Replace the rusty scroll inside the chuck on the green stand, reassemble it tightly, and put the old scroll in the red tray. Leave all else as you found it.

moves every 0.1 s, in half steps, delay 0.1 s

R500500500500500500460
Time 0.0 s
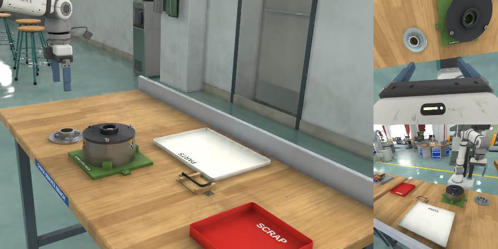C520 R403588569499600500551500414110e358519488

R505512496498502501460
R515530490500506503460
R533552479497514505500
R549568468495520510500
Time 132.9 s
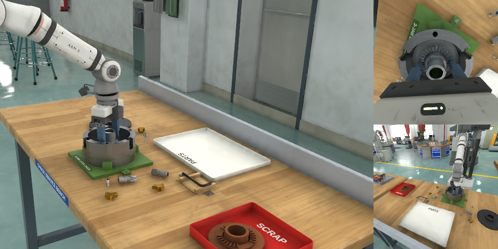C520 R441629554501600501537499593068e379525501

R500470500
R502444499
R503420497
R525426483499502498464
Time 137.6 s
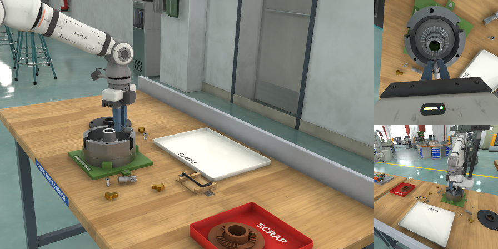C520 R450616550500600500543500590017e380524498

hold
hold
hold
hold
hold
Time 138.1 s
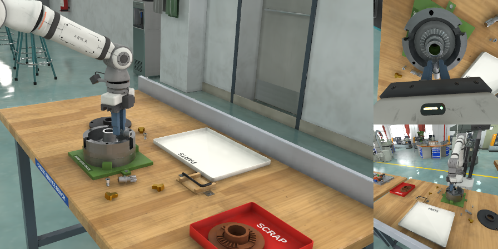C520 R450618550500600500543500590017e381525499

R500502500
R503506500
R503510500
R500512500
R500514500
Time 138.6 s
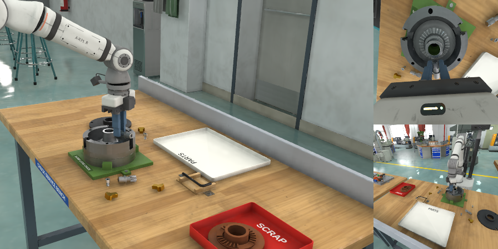C520 R450620550500600500543500590017e381525499

R500514500
hold
hold
hold
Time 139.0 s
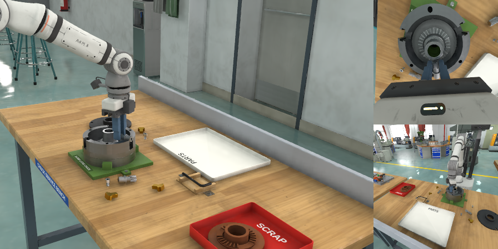C520 R450622550500600500543500590017e382525500

R500512500
R500524500
R500528500
R499526498501500502510
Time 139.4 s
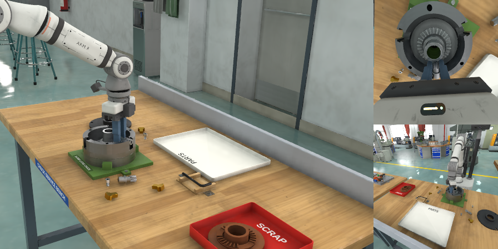C520 R450625550500600500543500590017e383526500

R500516500
R500506500500500500500
hold
R497496500
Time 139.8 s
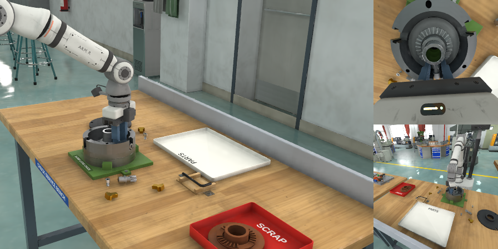C520 R450628550499600500543500590027e384526501

R500478500
R502458499500500500497
R506434492
R513424481499500498500
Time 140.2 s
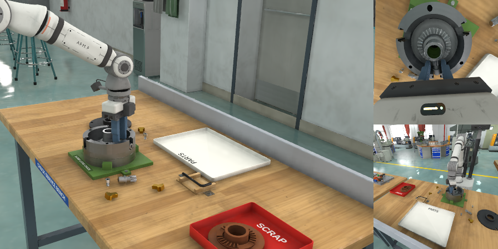C520 R450622550499600500543500590027e383526500

R534450451498500494500
R556490422495500491500
R566526408494500490500
R564546412494500490500
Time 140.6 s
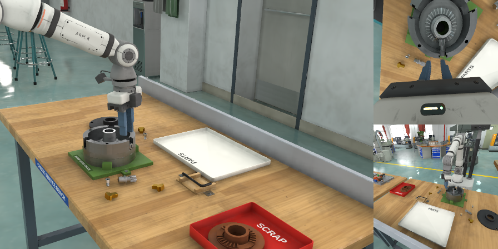C520 R459615539504600498543500590024e381524495

R561558418495500491500
R561564420495500491500
R555562426495500491500
R547554432495500491500
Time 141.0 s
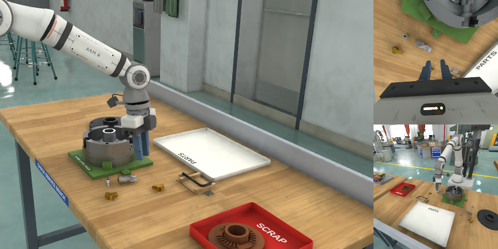C520 R472627522510599495543500590024e388526493

R539542447496500493500
R527530463498500494500
R513516481
hold
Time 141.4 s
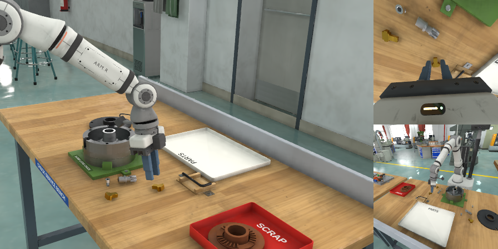C520 R479635512514599493543500590024e395529491

hold
hold
hold
R498514501
R498526501
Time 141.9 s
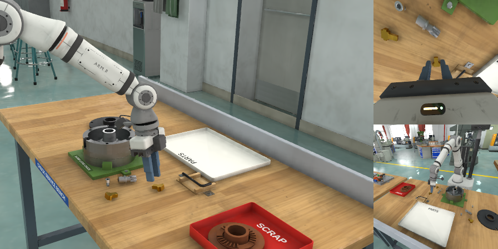C520 R479635511515599493543500590024e395529491

R500534503
R500530503
R500520500
R500506500
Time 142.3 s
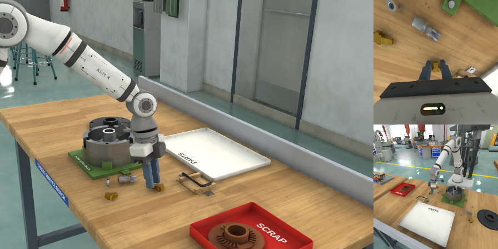C520 R479641512515599493543500590024e398530492

hold
R500498500500500500476
hold
hold
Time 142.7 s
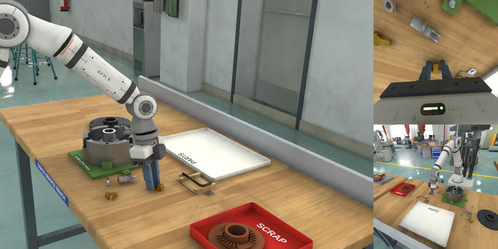C520 R479642512515599493543500590021e398531492

hold
hold
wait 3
R498478501
R495452507
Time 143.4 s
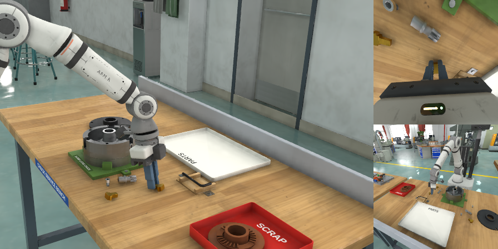C520 R479642512515599493543500590011e398531492

R480428526503500503500
R466418549502500506500
R453414568504500507500
R445418580505500509500
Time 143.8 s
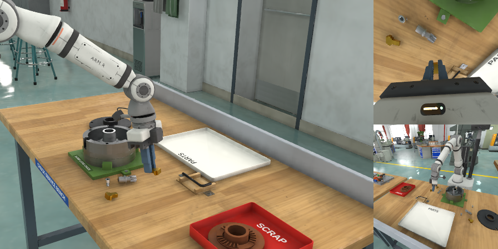C520 R475629517513599494543500590011e391527492

R437432589505500512500
R434448595506500513500
R434472598506500513500
R439494591506500510500
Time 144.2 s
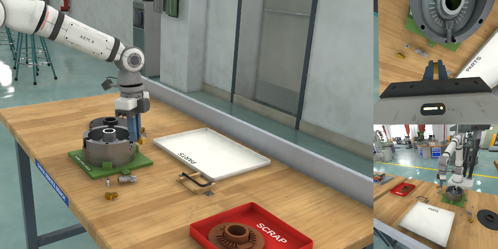C520 R463615535506600497543500590011e383524494

R456520565505500509500
R475532535
R491526511
R497510503
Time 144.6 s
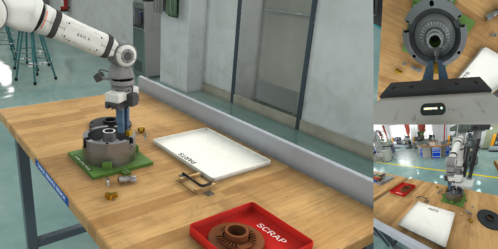C520 R453617549500600500543500590011e382525498

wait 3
R500500500
hold
R501502502
hold
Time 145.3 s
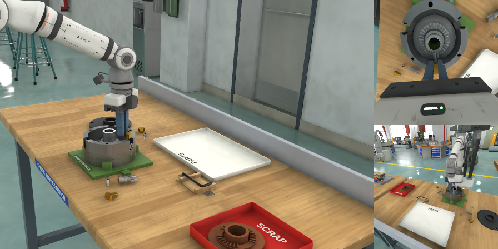C520 R453618549500600500543500590011e382525499

hold
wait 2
R500500500500498500500
R500504500
R500506500
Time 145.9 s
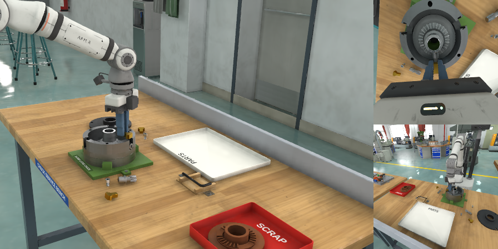C520 R453618549500600500543500590011e382525499

R500510500
R500510500
hold
hold
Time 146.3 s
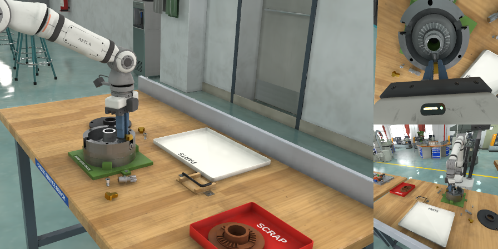C520 R453620549500600500542500591011e383526499

hold
R499504498
R499510498
R500512500
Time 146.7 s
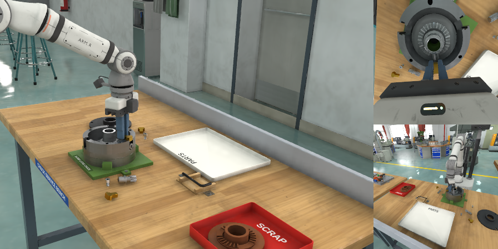C520 R453621549500600500542500591011e383526499

R500510500500500500510
R500506500500500500508
hold
hold
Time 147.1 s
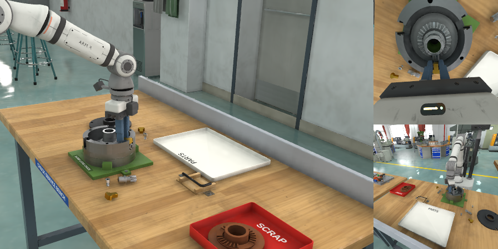C520 R453623549500600500542500591020e384526500

R500494500
R502474499500502500500
R502456493500510500513
R510458472499544498500
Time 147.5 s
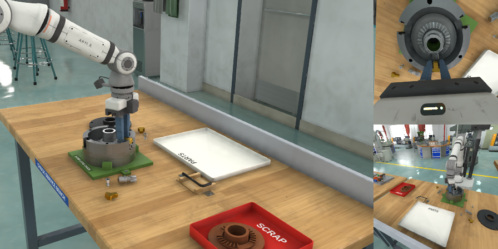C520 R453620549500600500544500590019e383526499

R519472452499580498500
R525490441497602497500
R526506435497606497500
R526524435496608498500
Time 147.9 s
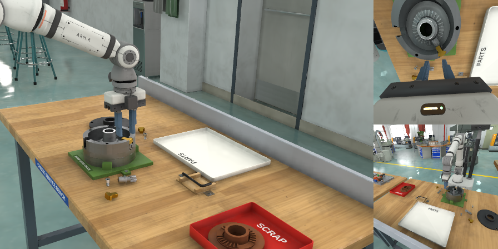C520 R457615539501600499586500552032e382524495

R526536435497608500500
R525548438496606501500
R523554438496606501500
R524558439496606501500
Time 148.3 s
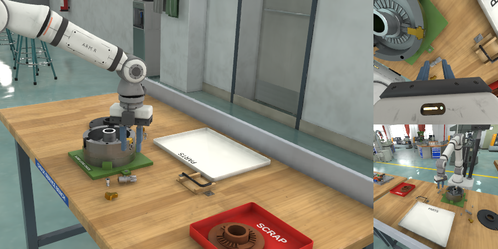C520 R463623526498600496597501477032e386525493

R521556442496600501500
R517544453496580501500
R511530467498558501500
R507516483500532500500
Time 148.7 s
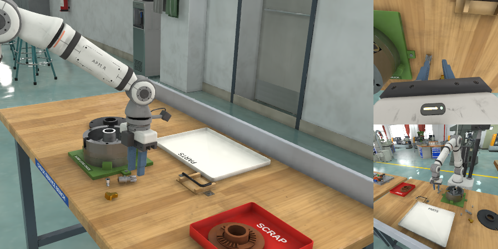C520 R467634515494600495564500423032e393528491

hold
hold
hold
hold
hold
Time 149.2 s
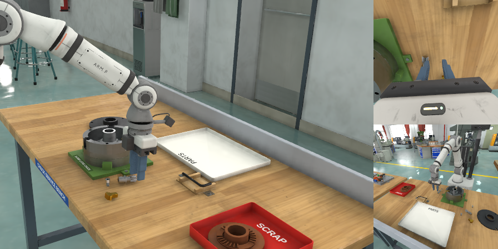C520 R467635514494600496556500417032e395529491

R491500514500512500500
R484500527500522500500
R481500533500528500500
R485500529500526500500
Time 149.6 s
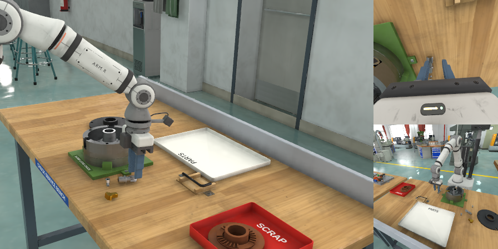C520 R465635517494600497547500412032e394529492

R492500518500516500500
hold
hold
hold
R500512500
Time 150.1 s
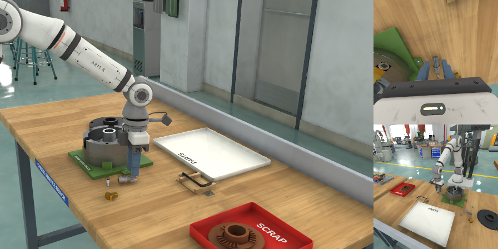C520 R464635520493600497538500408032e393528493

R499524498
R499532498500498500500
R500528500
R498518501
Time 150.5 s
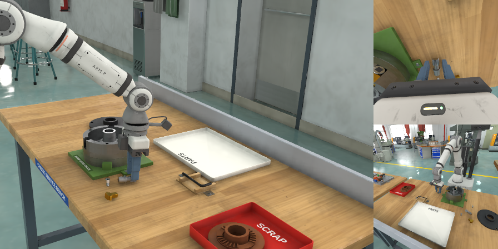C520 R463639520493600497539500408032e395529494

hold
hold
R500498500500500500468
hold
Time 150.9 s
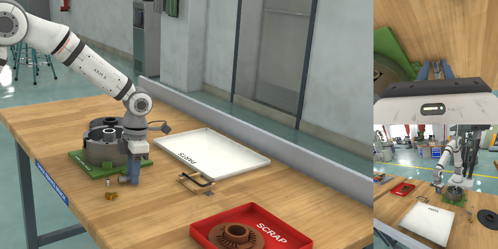C520 R463642520493600497539500408032e396530494

hold
hold
hold
hold
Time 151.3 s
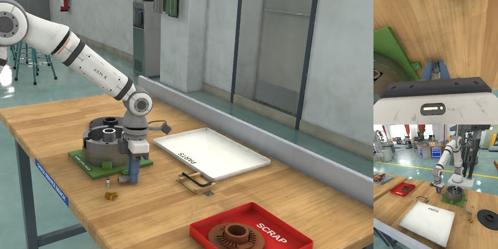C520 R463642520493600497539500408017e396530494

hold
hold
R500476500
R497450503500498500500
R486418512502496499500
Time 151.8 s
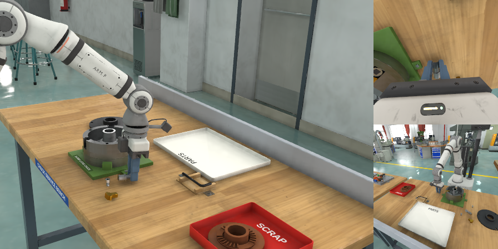C520 R463639520493600497539500408017e395530494

R471402525502496499500
R456396541500494497500
R444406554500490497500
R429440570503486497500
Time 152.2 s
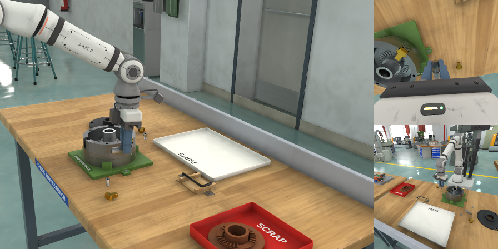C520 R456619527495600497543500410017e384524492

R418472582505484496500
R413496586505484496500
R419504581503484497500
R444520557502490499500
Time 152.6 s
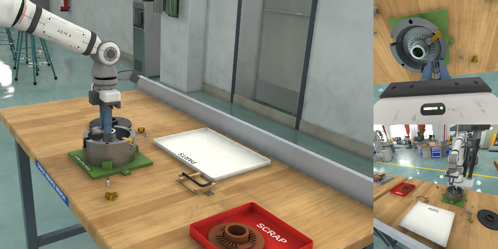C520 R439614543499600499553500415017e372521491

R470530532502494499500
R489524512503498500500
R497510503
hold
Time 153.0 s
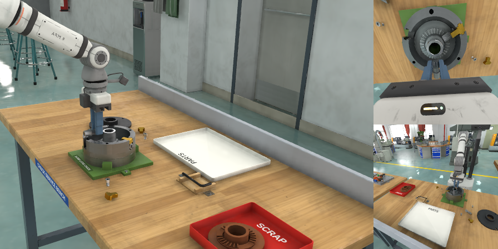C520 R433618549499600500556500417017e370521493

hold
R500502500
R502506499
R503510500
R502512499
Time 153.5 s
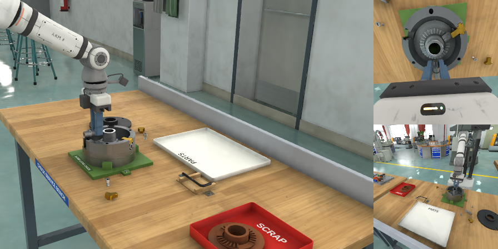C520 R434619549499600500556501417017e370521493

R500514500
R500514500
R500510500
hold
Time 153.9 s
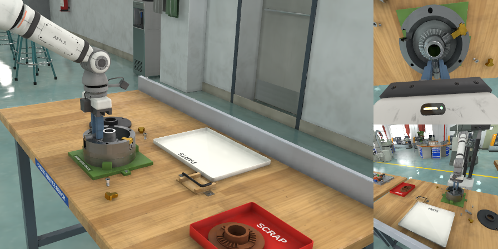C520 R434622549499600500556501417017e371521494

hold
hold
R500510500
R500522500
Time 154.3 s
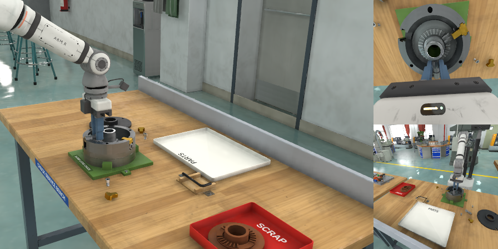C520 R434622549500600500556501417017e371521494

R500530500
R500526500500500500510
R497516500
hold
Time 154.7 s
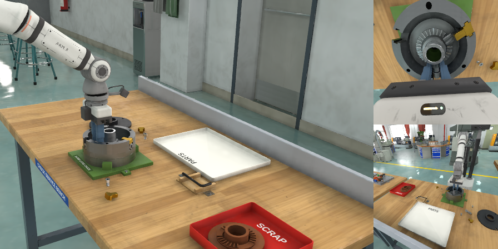C520 R434628549499600500556500417024e373522496

R500500500
R500496500
R500476500
R500452497500500500497
R507430486
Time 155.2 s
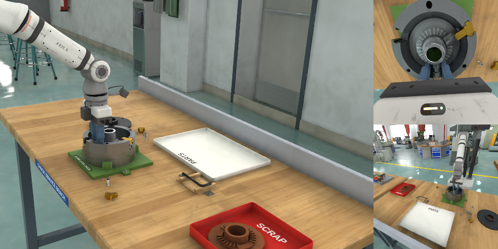C520 R434627549499600500556500417027e373522496

R513424470498500501500
R527452434497500505500
R539492402494500508500
R547526387492500509500
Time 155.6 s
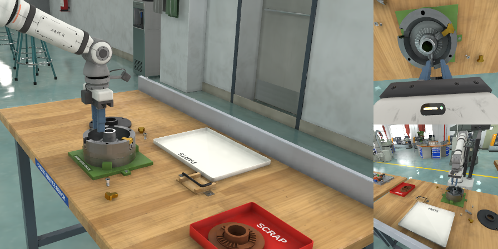C520 R437613542498600499556501417024e369520490

R546542388494500508500
R544556392494500508500
R542564397492500507500
R540568403492500507500
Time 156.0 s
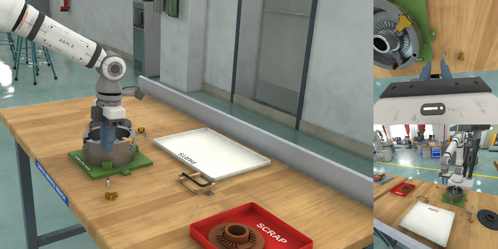C520 R446621520492600496556501417024e375521488

R536562410494500505500
R529548430495500504500
R519534452495498504500
R510518475
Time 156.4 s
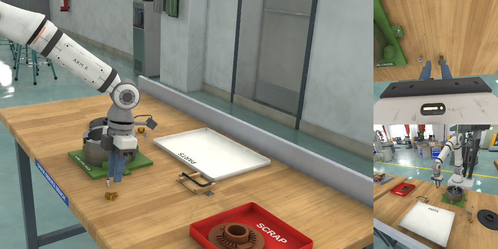C520 R454633502487599492556501417024e386524486

hold
hold
hold
R500514500
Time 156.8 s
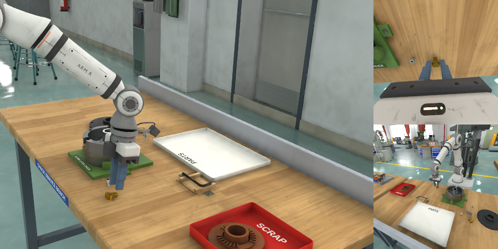C520 R455635498486599491557500418024e388525486

R498528501
R500534503
R500530503
R498518501500498500500
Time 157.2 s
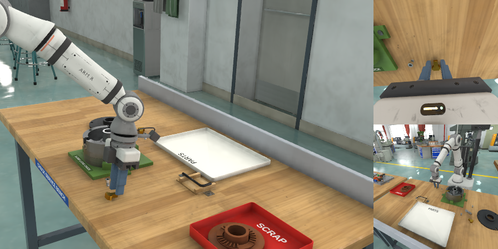C520 R455640499486599491557500418024e391526486

hold
hold
R500498500500500500476
hold
R500500500
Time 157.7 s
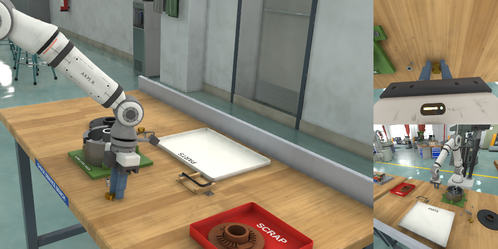C520 R455642499486599490557500418024e392527487

hold
hold
hold
hold
